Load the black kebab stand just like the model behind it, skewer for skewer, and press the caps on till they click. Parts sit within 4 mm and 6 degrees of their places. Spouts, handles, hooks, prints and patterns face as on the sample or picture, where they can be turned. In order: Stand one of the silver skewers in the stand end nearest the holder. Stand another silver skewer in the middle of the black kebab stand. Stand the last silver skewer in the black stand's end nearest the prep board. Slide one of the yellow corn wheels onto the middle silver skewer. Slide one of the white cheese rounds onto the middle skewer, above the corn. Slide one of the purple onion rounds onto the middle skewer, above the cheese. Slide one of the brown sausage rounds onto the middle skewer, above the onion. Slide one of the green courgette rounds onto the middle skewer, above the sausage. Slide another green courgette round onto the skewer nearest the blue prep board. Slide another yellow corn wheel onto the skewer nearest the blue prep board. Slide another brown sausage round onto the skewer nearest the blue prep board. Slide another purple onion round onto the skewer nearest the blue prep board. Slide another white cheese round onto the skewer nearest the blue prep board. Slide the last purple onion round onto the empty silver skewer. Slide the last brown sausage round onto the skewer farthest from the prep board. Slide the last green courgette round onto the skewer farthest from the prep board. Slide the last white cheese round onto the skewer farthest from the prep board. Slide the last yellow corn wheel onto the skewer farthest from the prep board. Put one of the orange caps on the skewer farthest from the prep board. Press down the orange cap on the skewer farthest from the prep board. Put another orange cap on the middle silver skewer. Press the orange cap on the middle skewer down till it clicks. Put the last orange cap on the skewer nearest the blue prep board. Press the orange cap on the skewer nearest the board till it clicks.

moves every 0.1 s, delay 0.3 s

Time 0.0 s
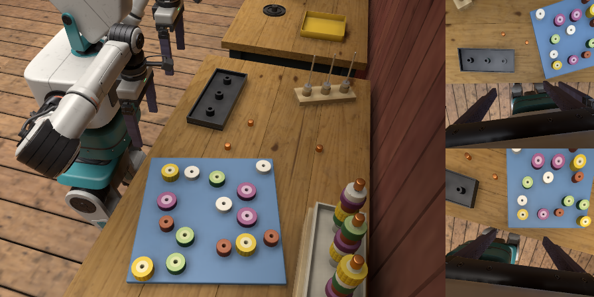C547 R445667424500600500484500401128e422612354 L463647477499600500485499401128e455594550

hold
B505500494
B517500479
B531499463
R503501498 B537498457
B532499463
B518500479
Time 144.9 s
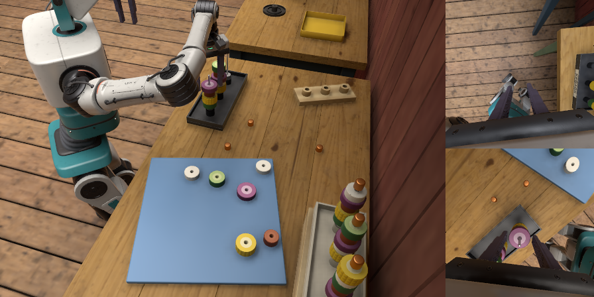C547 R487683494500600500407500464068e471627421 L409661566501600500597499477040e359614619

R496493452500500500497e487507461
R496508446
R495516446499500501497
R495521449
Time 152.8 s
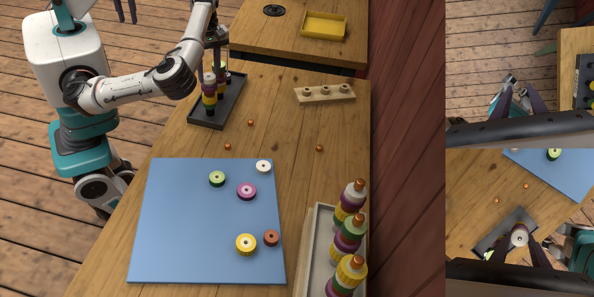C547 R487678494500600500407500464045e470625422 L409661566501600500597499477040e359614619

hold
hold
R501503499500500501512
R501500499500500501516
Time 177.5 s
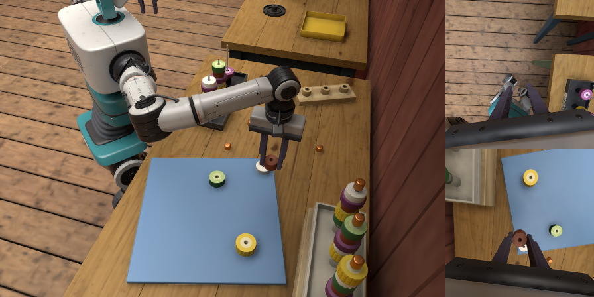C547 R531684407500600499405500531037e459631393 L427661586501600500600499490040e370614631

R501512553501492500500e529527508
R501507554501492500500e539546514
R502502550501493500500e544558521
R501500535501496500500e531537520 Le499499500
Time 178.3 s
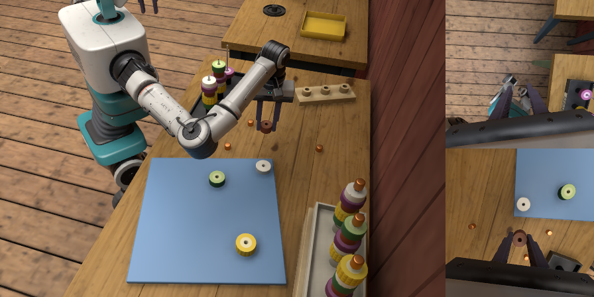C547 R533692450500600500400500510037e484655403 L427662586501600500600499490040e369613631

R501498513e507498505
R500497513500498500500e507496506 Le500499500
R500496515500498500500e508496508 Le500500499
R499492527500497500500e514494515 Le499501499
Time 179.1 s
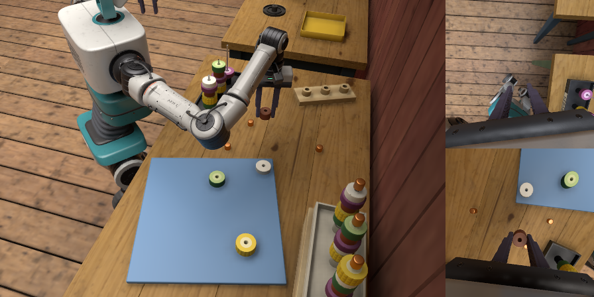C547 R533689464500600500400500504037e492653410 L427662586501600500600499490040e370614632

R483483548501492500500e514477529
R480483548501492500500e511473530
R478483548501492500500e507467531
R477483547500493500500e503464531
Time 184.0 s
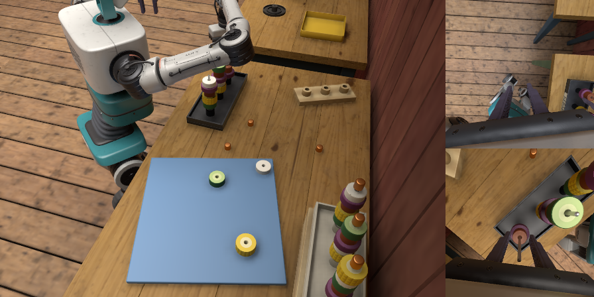C547 R503694542500600500406500465052e509629467 L427661586501600500600499490040e370614632

R503465475
R506483457
R509495447
R509499445
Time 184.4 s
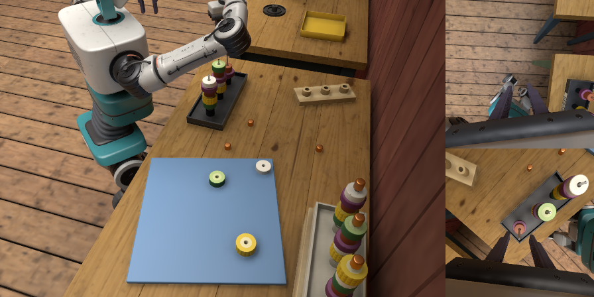C547 R503675541500600501406500465052e505620467 L427661586501600500600499490040e370614631

R507502445
R507506445e491515452
R508514447e489518454
R507522451
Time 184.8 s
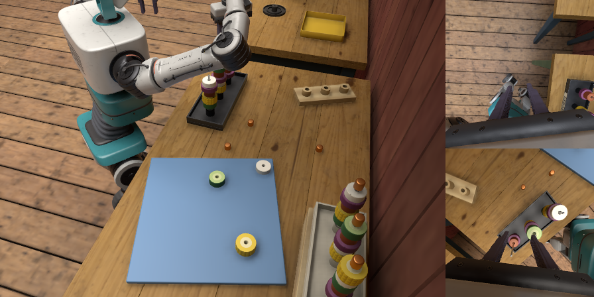C547 R507668520500600501406501465060e504623447 L427661586501600500600499490040e370614632

R507529454
R506534457
R506536458
R506536458
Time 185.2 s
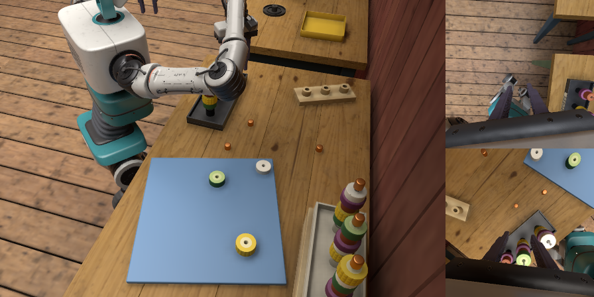C547 R510673497500600501406501465060e499631426 L427661586501600500600499490040e370614632

R506532456
R506526453
R502516450499500500500
R496507447
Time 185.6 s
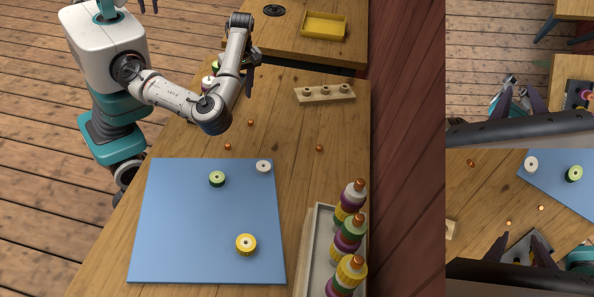C547 R512689478500600501406500465060e490645409 L427662586501600500600499490040e370614632

R488503447e461526479
R481503449e457525480
R478502450e451514481
R476502449e446504483
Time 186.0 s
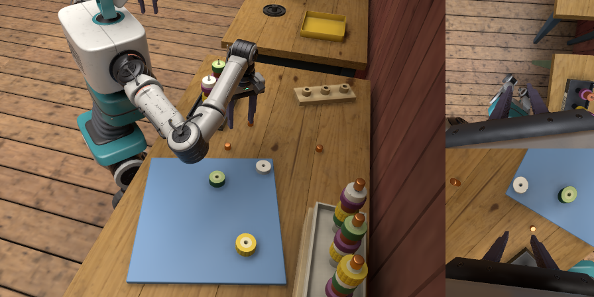C547 R513696456500600501406500465060e475656396 L427661586501600500600499490040e370614632

R476503450e444498487
R476505452e442492491
R480509460e449486496
R485513469e457482499
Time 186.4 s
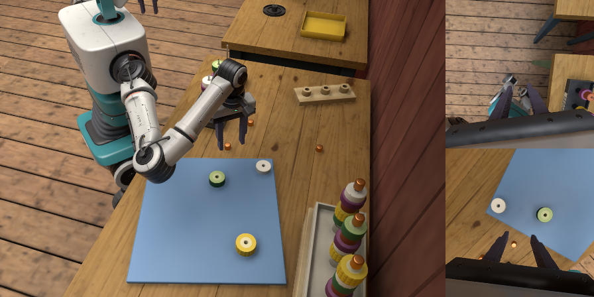C547 R504698434500600501406501465060e453663388 L427662586501600500600499490040e370614632

R492513483e475485501
R497510494e489490501
R500508499e495493500
Re497495499
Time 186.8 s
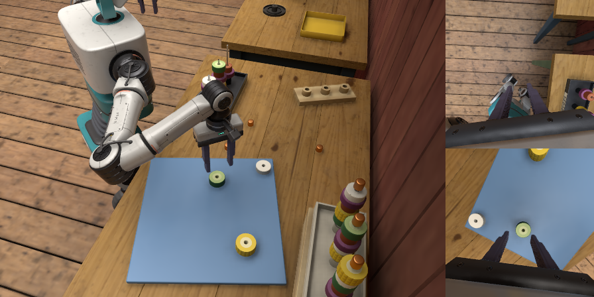C547 R495701416500600501406500465060e430658386 L426661586501600500600499490040e370614632

R500501500
hold
hold
hold
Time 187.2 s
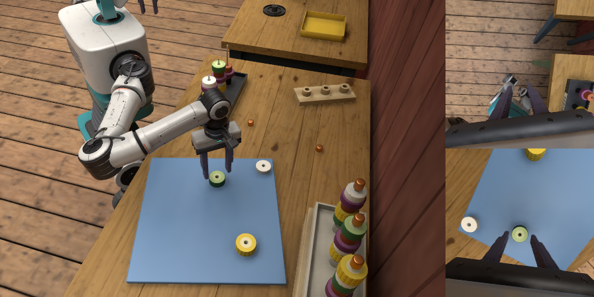C547 R494705414500600500406500465060e426654386 L427662586501600500600499490040e370614632

R500509500
R500518500
R500520500
R500517500
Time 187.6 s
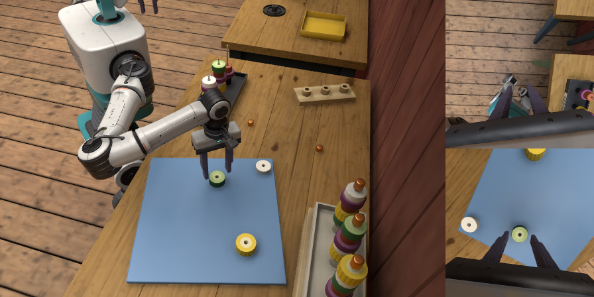C547 R494705414500600500406500465060e426654386 L427661586501600500600499490040e370614632

R500510501
R500504500
hold
R500500500500500500497
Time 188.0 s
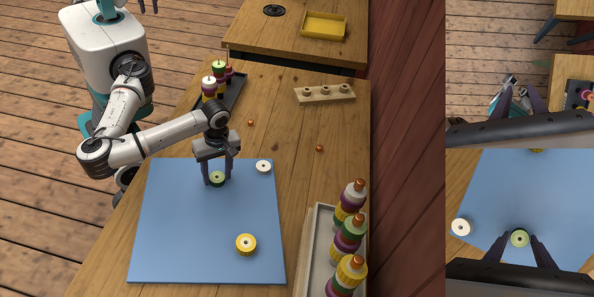C547 R494713414500600500406500465060e425654386 L427661586501600500600499490040e370614632

hold
hold
R500500500500500500497
hold
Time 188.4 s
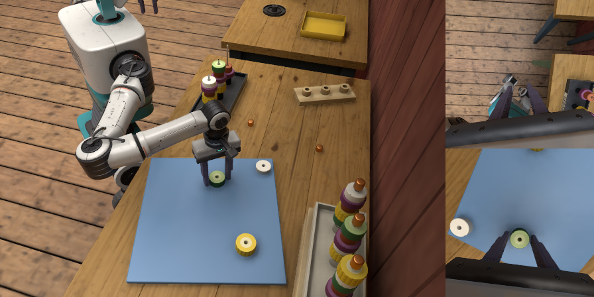C547 R494714414500600500406500465060e425654386 L427661586501600500600499490040e370614632

R500500500500500500497
hold
R500500500500500500497
hold
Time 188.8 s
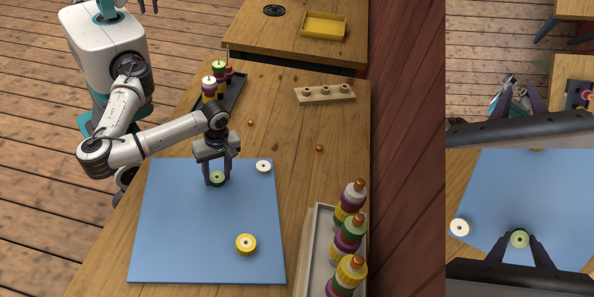C547 R494714414500600500406500465051e425654386 L427661586501600500600499490040e370614632

R500500500500500500497
hold
hold
R500500500500500500497
hold
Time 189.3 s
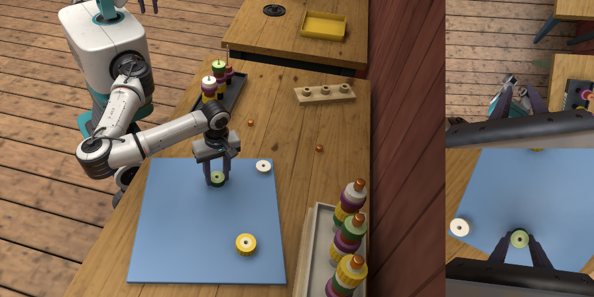C547 R494714414500600500406500465046e425654386 L427661586501600500600499490040e370614632

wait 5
R500499500
R500497500
R500488500
R501479502
R506472513e514483499
R513470527e526472499
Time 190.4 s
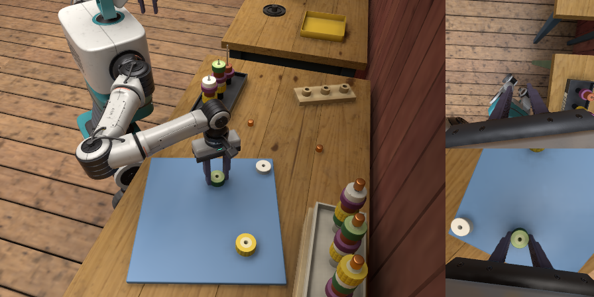C547 R494713415500600500406500465045e425654386 L427661586501600500600499490040e370614632

R519478539e539478500
R522489545e549492502
R523495547e556502506
R523496547
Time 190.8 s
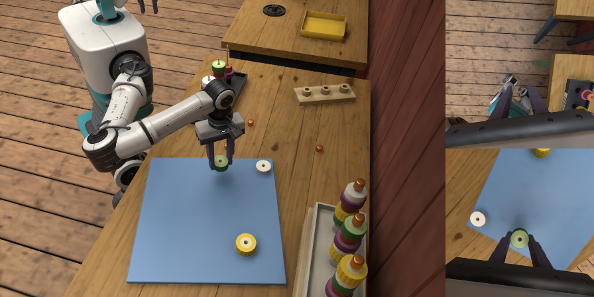C547 R498701422500600500406500465045e431647386 L426662586501600500600499490040e370614632

R522495548
R521495549
R516496549
R511495550
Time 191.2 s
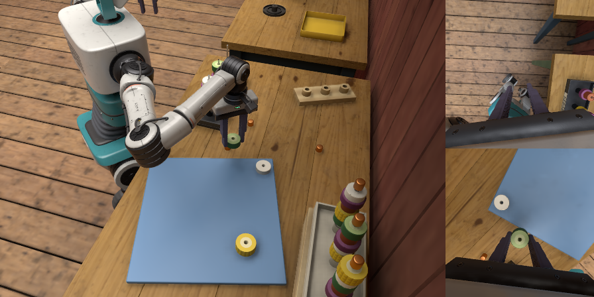C547 R508698443500600500406499465045e455646389 L427661586501600500600499490040e370614632

R503489550
R496482549e543507537 Le501500500
R494476545e538500539
R494472542e531487537 Le500499500
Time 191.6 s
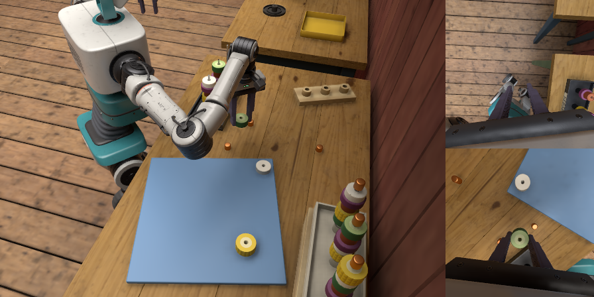C547 R514696465499600500406499465045e480652400 L427661586501600500600499490040e370614632

R494471541e525476535
R494468541e521471536
R493468542e517469538
R493470543e512466537
